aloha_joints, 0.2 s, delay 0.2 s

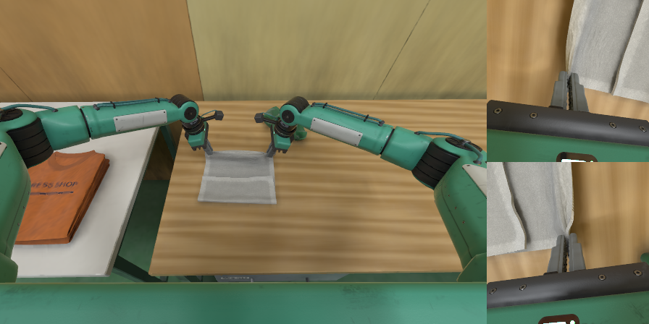R joints 67 30 -82 83 78 -70 -39, 650 -100 862, 4 26 -97, 100 0 4, 5. L joints 79 31 -100 81 91 -60 -42, 662 128 861, 3 -25 -97, -100 -1 -3, 4. Torso joints 691. Base. Head 0 52. Camera 132 0 1475, 61 0 -79, 0 -100 0
[1.374, 0.548, -1.751, 1.406, 1.594, -1.051, -0.731, 0.04, 1.169, 0.524, -1.436, 1.444, 1.367, -1.230, -0.689, 0.04, 0.691, 0.000, 0.000, 0.000, -0.001, 0.907]

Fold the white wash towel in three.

[1.403, 0.674, -1.807, 1.723, 1.249, -0.915, -0.444, 0.00, 1.150, 0.640, -1.477, 1.749, 1.084, -1.126, -0.459, 0.04, 0.691, 0.000, 0.000, 0.000, -0.003, 0.907]
